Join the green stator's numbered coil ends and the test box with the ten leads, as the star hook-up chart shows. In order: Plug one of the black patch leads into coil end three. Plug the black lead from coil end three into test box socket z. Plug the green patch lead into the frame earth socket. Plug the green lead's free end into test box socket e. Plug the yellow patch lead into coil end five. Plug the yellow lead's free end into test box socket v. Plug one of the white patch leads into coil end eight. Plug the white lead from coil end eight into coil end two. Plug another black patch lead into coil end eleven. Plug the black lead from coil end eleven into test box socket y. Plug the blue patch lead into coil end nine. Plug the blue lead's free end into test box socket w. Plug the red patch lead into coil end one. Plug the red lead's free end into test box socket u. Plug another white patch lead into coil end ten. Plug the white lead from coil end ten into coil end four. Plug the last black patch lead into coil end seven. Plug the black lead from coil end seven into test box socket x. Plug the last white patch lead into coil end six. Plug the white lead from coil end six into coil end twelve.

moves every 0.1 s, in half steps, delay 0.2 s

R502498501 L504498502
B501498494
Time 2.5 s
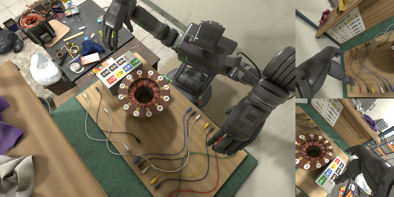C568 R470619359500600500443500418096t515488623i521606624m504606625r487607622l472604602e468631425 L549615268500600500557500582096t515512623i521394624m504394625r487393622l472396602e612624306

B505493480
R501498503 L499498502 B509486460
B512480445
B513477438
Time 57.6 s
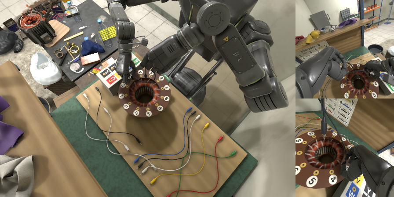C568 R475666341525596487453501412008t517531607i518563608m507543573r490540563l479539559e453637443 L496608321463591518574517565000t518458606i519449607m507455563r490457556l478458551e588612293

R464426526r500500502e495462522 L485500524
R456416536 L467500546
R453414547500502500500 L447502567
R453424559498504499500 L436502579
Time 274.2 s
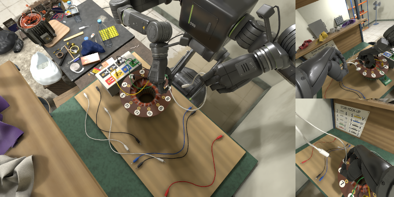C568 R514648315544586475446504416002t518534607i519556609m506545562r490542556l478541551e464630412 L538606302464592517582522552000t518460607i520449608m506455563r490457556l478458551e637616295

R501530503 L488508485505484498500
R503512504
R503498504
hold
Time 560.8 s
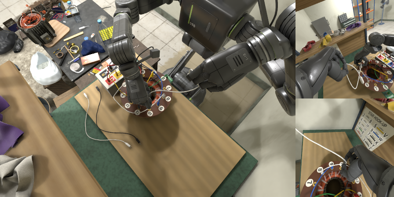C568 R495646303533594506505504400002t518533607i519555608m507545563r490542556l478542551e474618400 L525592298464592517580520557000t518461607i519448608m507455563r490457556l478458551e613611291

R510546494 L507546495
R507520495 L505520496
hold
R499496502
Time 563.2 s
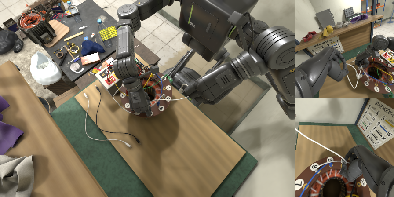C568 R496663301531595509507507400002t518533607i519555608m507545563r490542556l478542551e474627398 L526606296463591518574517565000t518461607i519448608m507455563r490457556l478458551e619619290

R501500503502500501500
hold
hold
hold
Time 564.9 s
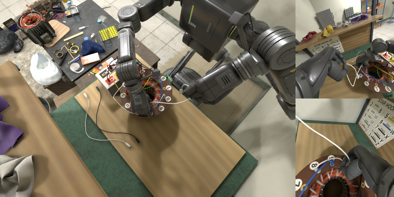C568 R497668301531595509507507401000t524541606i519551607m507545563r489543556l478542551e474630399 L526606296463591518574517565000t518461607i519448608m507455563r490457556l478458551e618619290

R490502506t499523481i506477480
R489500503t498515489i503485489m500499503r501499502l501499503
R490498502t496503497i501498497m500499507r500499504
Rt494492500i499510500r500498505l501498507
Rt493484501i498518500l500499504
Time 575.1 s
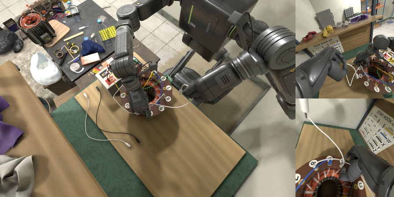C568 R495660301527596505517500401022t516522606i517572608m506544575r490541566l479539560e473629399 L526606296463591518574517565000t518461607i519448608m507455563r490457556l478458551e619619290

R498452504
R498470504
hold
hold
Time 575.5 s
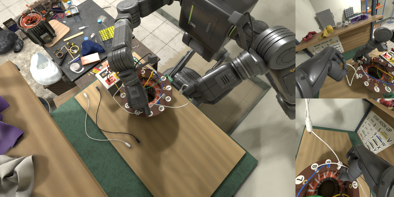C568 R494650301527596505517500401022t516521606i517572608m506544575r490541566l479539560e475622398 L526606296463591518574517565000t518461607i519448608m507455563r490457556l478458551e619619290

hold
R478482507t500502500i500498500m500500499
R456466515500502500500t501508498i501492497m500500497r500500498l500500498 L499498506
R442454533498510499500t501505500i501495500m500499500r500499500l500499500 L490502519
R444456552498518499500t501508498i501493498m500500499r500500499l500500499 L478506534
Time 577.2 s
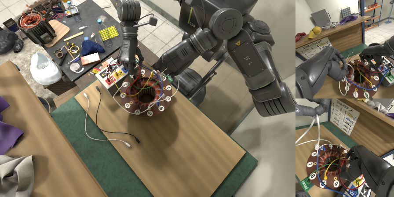C568 R485641340527595484454498411015t517526606i517568607m506544574r490540566l479539560e455613442 L505614324463591517574517565000t518461607i519448608m507455563r490457556l478458551e595616291

R510500575501536498500 L463512553
R511500574501536498500 L469510547
R511500569501534498500 L474508541
R510498559499530497500 L478506534
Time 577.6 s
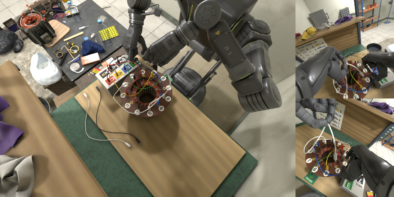C568 R486642355524594477433499425015t517526606i517568607m506544574r490540566l479539560e455611454 L497617335463591517574517565000t518461607i519448608m507455563r490457556l478458551e583614294

R506498537501518498500 L487504520
hold
hold
hold
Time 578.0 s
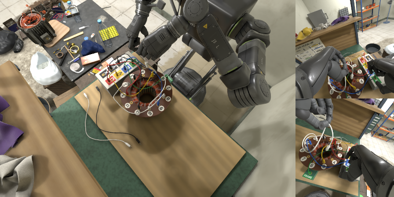C568 R487642366520594472420499440015t517526606i517568607m506544574r490540566l479539560e455610461 L492619342463591517574517565000t518461607i519448608m507455563r490457556l478458551e576614297

hold
hold
R504498500
R505498498 L504498500
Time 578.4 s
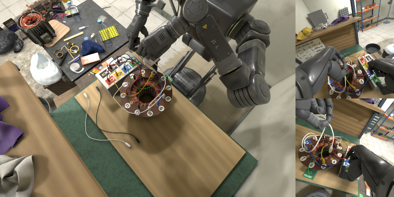C568 R487642366521594473420500440015t517526606i517568607m506544574r490540566l479539560e455609461 L492619342463591517574517565000t518461607i519448608m507455563r490457556l478458551e576614297

hold
hold
hold
R493496478502490496500
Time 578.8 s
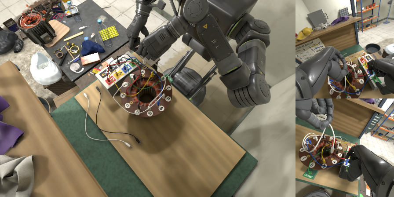C568 R488642366521594473420500440015t517526606i517568607m506544574r490540566l479539560e455609460 L492619342463591517574517565000t518461607i519448608m507455563r490457556l478458551e576614296

R485494456505482491500e498504478
R482494439507476488500e498502465
R492494437506478489500
R510494447503484495500
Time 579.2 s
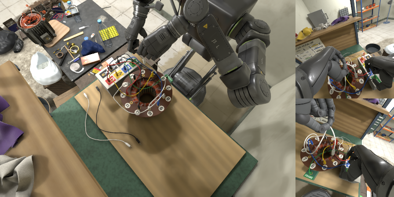C568 R486641360526594477425505434015t517526606i517568607m506544574r490540566l479539560e455610456 L492619342463591517574517565000t518461607i519448608m507455563r490457556l478458551e576614296

R526494459501494498500t500501500i500499500
R531494471t500503499i500497499
R527494478t500501500i500499500
R515496488t500504499i500496499m500500499r500500499l500500499
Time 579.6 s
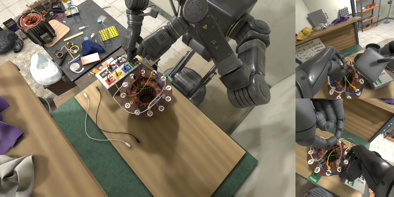C568 R487641351532593482432510427015t517526606i517568607m506544574r490540566l479539560e455609448 L492619341463591517574517565000t518461607i519448608m507455563r490457556l478458551e576614296

Rt500499501i500500501m500500501r500500501l501500500
Rm500500501l501500500
Rm500500501r500500501l500500501
hold
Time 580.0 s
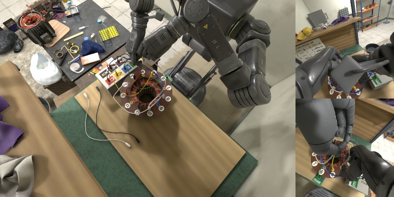C568 R491640348532593482431509428010t517529606i518565607m506544574r490540566l479539559e456608444 L492619341463591517574517565000t518461607i519448608m507455563r490457556l478458551e576614296

R504498502
hold
R502502501
hold
hold
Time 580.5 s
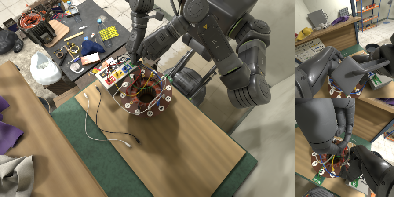C568 R491640348532593481431509428013t517527607i517566608m506544575r490540567l479539560e456608444 L492619342463591517574517565000t518461607i519448608m507455563r490457556l478458551e576614296

hold
Rt500501500i500499500
hold
R503498504t500503500i500497500
Rt500505500i500495500
hold
Ri501495500
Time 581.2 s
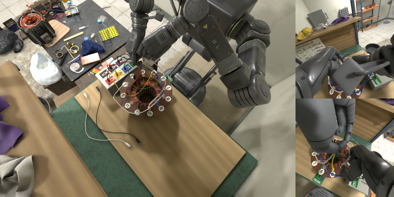C568 R491641348532593482431509428010t517529607i518564608m506544575r490540567l479539560e456609444 L492619342463591517574517565000t518461607i519448608m507455563r490457556l478458551e576614296

Rt500502500i501495500
Rt500502500i501495500
Rt500502500i500495500
Rt500503500i500495500
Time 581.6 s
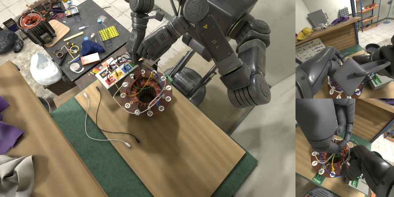C568 R491641348532593482431509428003t517533607i519558608m506544575r490540567l479539560e456609444 L492619342463591517574517565000t518461607i519448608m507455563r490457556l478458551e576614296

Rt500499499i500499499
Rt501506496i501494495m500500498r500500498l500500498
Rt502512492i503488491m500500497r500500497
Rt502517490i503485489m500500497l501500497
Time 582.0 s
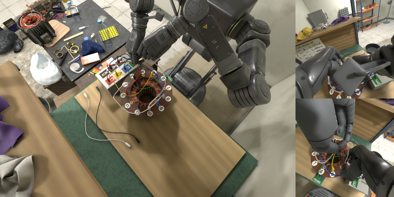C568 R491641348532593482431509428001t517533607i519556608m506543574r490540566l479539560e456609444 L492619342463591517574517565000t518461607i519448608m507455563r490457556l478458551e576614296

Rm500500497r500500497l501501497
Rt501516491i503485491m500500497r500500497
Rt501511494i502489494m500500497r500500497l501501498
Rt501508496i501492496m500500497r500500497l500500498
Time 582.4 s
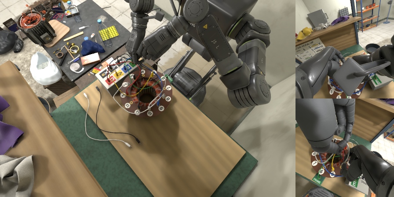C568 R491641348532593482431509428001t518534607i519556608m507544571r490540563l479540556e456609444 L492619342463591517574517565000t518461607i519448608m507455563r490457556l478458551e576614296

Rm500500497l500500498
R502500501m500500497r500500497l500500498 L502500501500502500500
R502510501499508502500m500500497l500501498 L505514498500508500500
R502524501498514504500 L511530497500518500500
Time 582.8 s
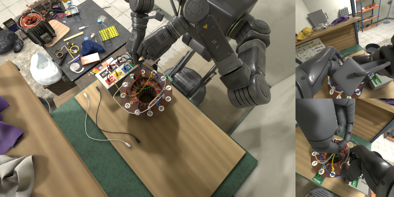C568 R491641348532593482431509428001t518534607i520556608m507544567r490540560l479540554e456609444 L492619342463591517574517565000t518461607i519448608m507455563r490457556l478458551e576614296

R503532499497518505500m500501498r500501498l500501498 L514544494500530500500
R504534497497520505500 L519548494500538500500e551546477
R504536500498522504500 L520550492500538500500e551548480
R504536500498520504500m500501499r499502499 L522550493500536500500
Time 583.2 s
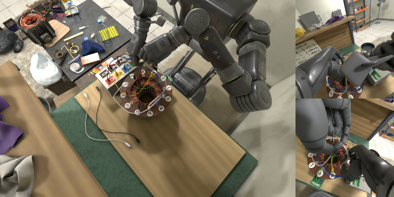C568 R490646348528593477425506435001t518534607i520556608m507544564r490541557l478541551e456610443 L494625341466591523583517554000t518461607i519448608m507455563r490457556l478458551e581620294

R502534501498516504500e500504487 L516548495500532500500
R500534500498512504500e500504487 L511544497500530500500
R497530501499508502500 L503536499500520500500
R494524499499506502500 L495526497
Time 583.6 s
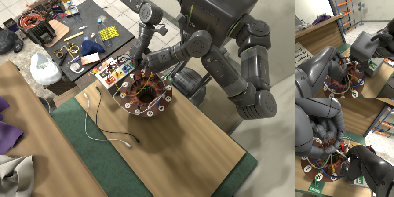C568 R490654347522594473417504445002t518534607i520556608m507545563r490542556l478541551e456611440 L498636340473591530593517532000t518461607i519448608m507455563r490457556l478458551e590629290

R490518497 L488518496
R488512496 L488512498
R492506498 L491506500
hold
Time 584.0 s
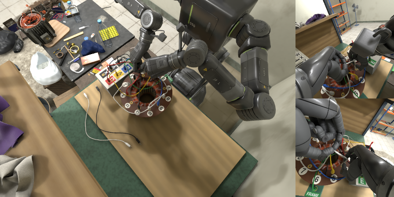C568 R489659346520594471415503448002t518534607i520556608m507546563r490543556l478541551e455613439 L496641339475591532595517526000t518461607i519448608m507455563r490457556l478458551e593634290

R501498503
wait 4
L499498502
hold
hold
hold
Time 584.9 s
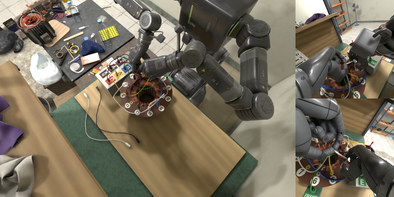C568 R488660346520594471415503448002t518534607i520556608m507546563r490543556l478541551e455614439 L495642339475591532595517526000t518461607i519448608m507455563r490457556l478458551e592635290

R499506502505500503500 L501512503
R499514502508500502500 L500524504
R499518502506500501500 L501530503
R501516503t501509496i501491495 L501524503
R501510503 L501514503
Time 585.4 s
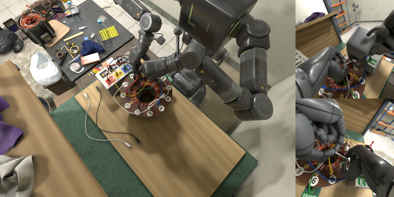C568 R488662346520595475415504448000t518537605i520552606m507546563r490543556l478541551e455615438 L495646339475591532595517526000t518461607i519448608m507455563r490457556l478458551e592637290

Rt500506497i500494497 L501504503
Rt500508496i500493496
Rt501510495i500491495
Rt502512494i499491495
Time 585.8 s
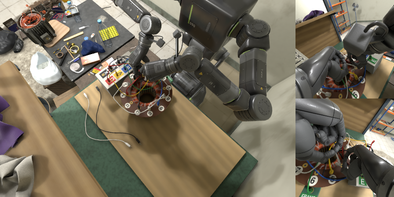C568 R488664347520595475415504448000t518540604i523549605m507546563r490543556l478541551e455615438 L495648339475591532595517526000t518461607i519448608m507455563r490457556l478458551e593638290

Rt503514492i501488492
Rt503515491i502486491
Rt503516491i503486490
R500490504t503515491i503487491 L502490501
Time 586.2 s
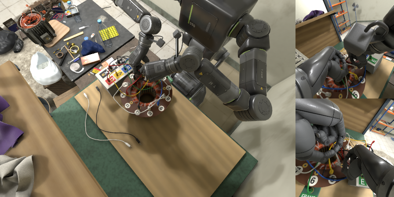C568 R488664347520595475415504448000t517540605i520549606m507545563r490543556l478541551e455615438 L495648339475591532595517526000t518461607i519448608m507455563r490457556l478458551e593638290

R497470510t502509495i501494495m500498503r500500503l501499503 L502470501
R493450514500498500500t502502499i500502499m500496506r500499504 L502448501
R491440522500494500500t501493501i498511501m500499510r500498508l501498507 L504438502
R490440528497488501500t501497501i499506501r500499504 L501438503500498500500
R489446535495478502500t500492501i498509501m500501506l500500503 L495440504500494500500
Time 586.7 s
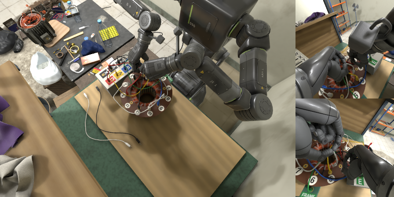C568 R487659348520595475415504448000t517540605i520550607m507543566r490542558l479541553e455613440 L495643338475591532595517526000t518461607i519448608m507455563r490457556l478458551e592636290

R489456542495470502500t500496500i499504500m500500502r500500502l500500502 L490440506500492500500
R495458552495468502500t500492501i499509500 L485440508500490500500
R503462558496474500500t500493502i499507500r500500502e503500576 L485440508500490500500
R511468556497484501500t499494501r500500502l500500501e505496564 L487444507500490500500
